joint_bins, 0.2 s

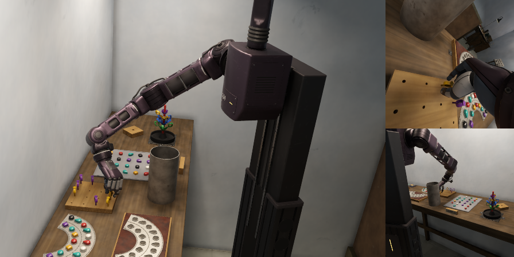R joints 49 24 -72 51 102 -70 -122, 477 -90 895, 16 13 -98, -63 78 0, 12, tips 13 22 105, 13 57 105, 5 37 62, -8 34 55, -18 33 49. Torso joints 860. Base. Camera 683 1199 1740, -32 -86 -41, -95 31 10

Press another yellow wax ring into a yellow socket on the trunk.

128 127 128 126 128 128 127 10 128 134 128 128 125 128 128 128 128 128 128 128 128 128 128 128 128 128 128
